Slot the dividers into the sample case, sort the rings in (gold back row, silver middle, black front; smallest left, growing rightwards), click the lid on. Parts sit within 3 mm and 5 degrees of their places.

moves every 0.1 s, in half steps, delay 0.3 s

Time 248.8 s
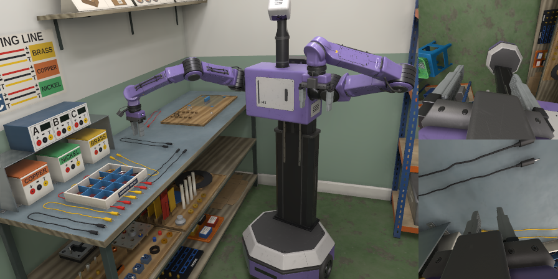C522 R395659673500600500584500445035e475577663 L592607569500600500422500562094e670584569

hold
L497502495
hold
hold
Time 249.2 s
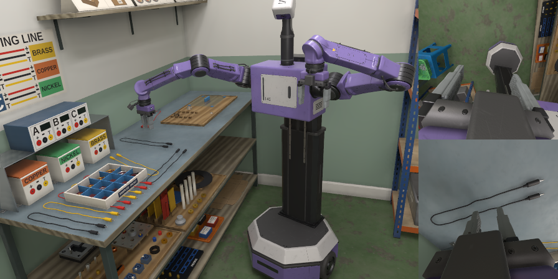C522 R404659697500600500579500439035e481577676 L593607578500600499426500568094e670584572

hold
hold
hold
hold
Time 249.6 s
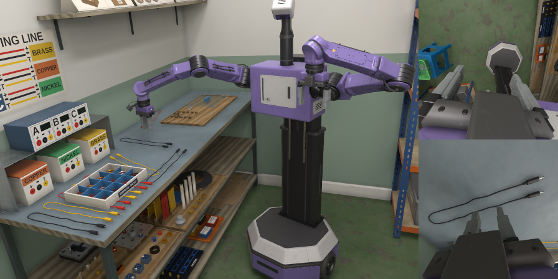C522 R404659695500600500580500440035e481577675 L593607578500600500426500568094e670584572

hold
R520498525500494500500
R537498549500490500500
R562498577500484500500
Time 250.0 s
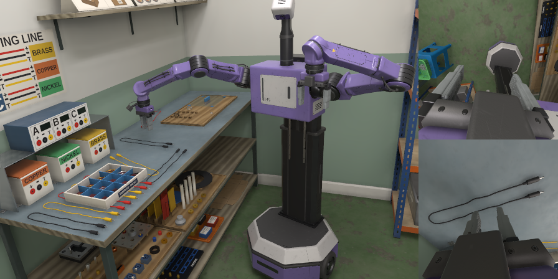C522 R403659695500600500580500440035e481577676 L593607577500600500426500568094e670584572

R577500597500480500500e520460502
R588500610500476500500e519460506
R592500616500474500500e515462513
R594500616501474498500e510464522
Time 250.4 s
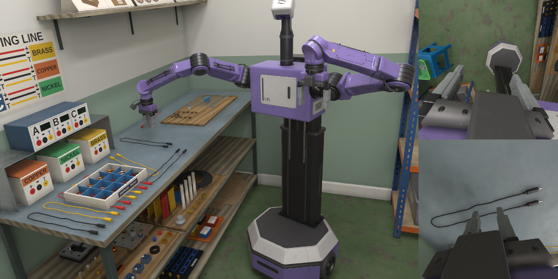C522 R407659699500600500582500442035e482574676 L593607577500600500426500568094e670584572

R594500618501474498500e506466529
R594500618501474498500e500470535
R594500618501474498500e496472541
R594500618501474498500e494474546
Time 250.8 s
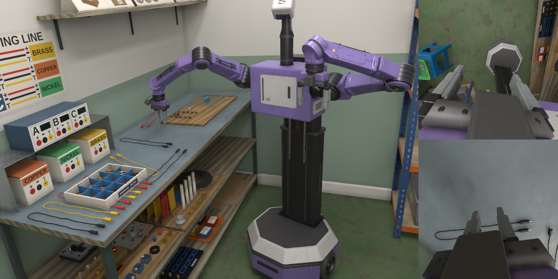C522 R422659719499600500589501455035e485567677 L593607577500600500426500568094e670584572

R596500619501474498500e491478551
R594500618501474498500e488482559
R594500616500474500500e487484565
R594500616502474501500
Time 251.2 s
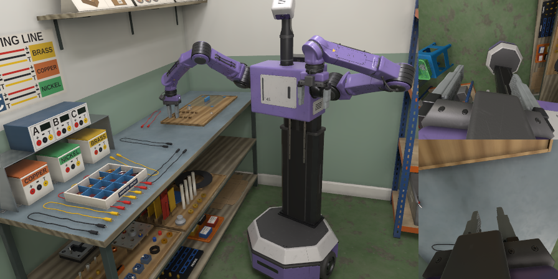C522 R437659739500600500595500469035e485562684 L593607577500600500426500568094e670584572

R594500618502474501500
R594502618502474499500
R596502619501474498500e488500588
R594502616501474498500e489506591
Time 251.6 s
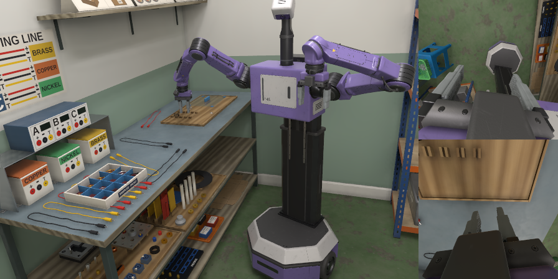C522 R452659758499600499599500483035e483559694 L593607577500600500426500568094e670584572

R594502616501474498500e490512593
R589506613502476499500e494514594
R584510607502476499500e498520596
R575518596502478501500e500522590
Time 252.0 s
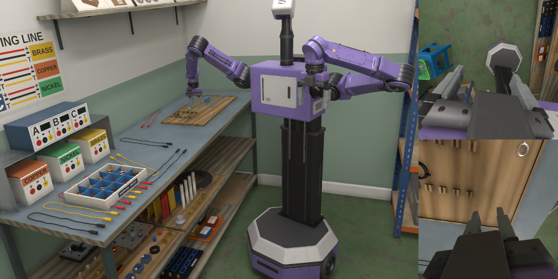C522 R467659777500600499600500498035e481558709 L593607577500600500426500568094e670584572

R565524582500482500500
R548532561500486500500
R531538541502490499500
R516530522
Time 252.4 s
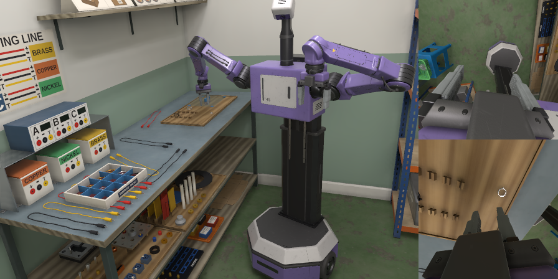C522 R480660793500600499599500510035e480561725 L593607577500600500426500568094e670584572

hold
hold
R500500500500500500500
R500500500
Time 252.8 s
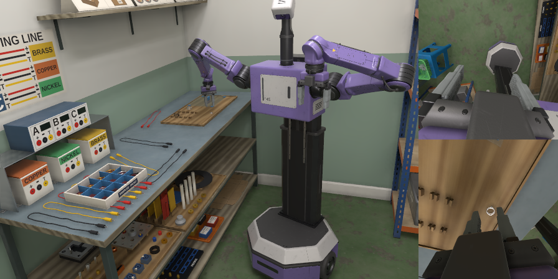C522 R488666803500600499598500518035e480565734 L593607578500600500426500568094e670584572

hold
R500508492
R504520478
R507534471
R506542475
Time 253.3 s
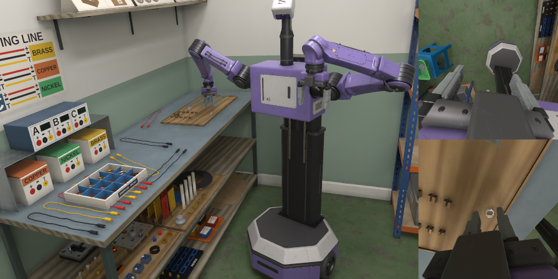C522 R488667804500600500598500519035e480565735 L593607577500600500426500568094e670584572

R503542482
R503538490
R501528496
R502516499
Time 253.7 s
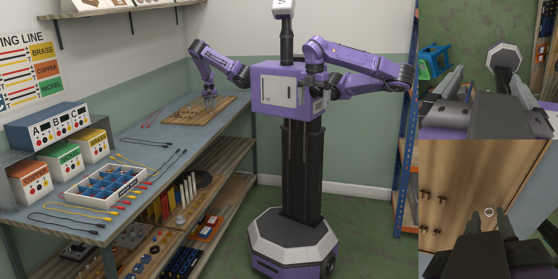C522 R489671800500600500598500519035e480565734 L593607577500600500426500568094e670584572

hold
R500502500
hold
hold
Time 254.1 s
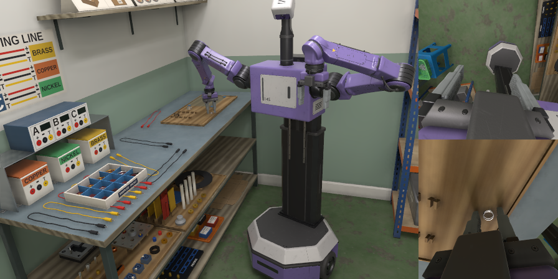C522 R489677799500600500598500518035e480567736 L593607577500600500426500568094e670584572

R500500500500500500466
hold
hold
hold
hold
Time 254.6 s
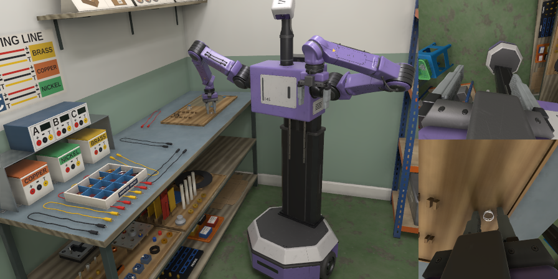C522 R489677799500600500598500519035e479567736 L593607577500600500426500568094e670584572

R500498500
R500492500
R500478500
R500462500
R497444497
R494432492
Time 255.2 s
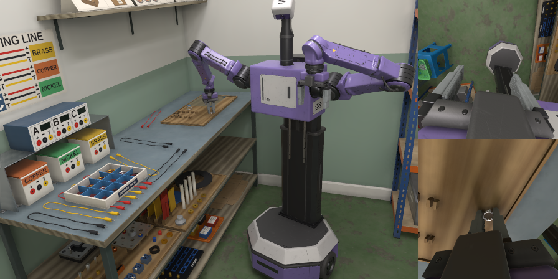C522 R489677799500600500598500518020e480567736 L593607577500600500426500568094e670584572

R484430478e504470447
R473436465e504472439
R465454456e502476438
R460470452e502482444
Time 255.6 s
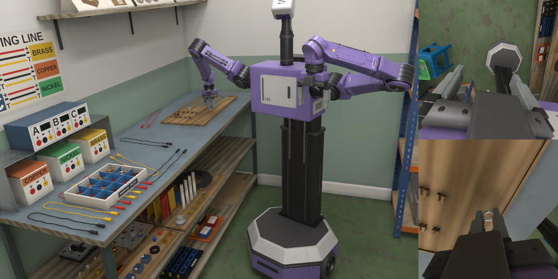C522 R489670799500600500598500519020e480563732 L593607577500600500426500568094e670584572

R463486455
R470494462
R480498475
R490498486
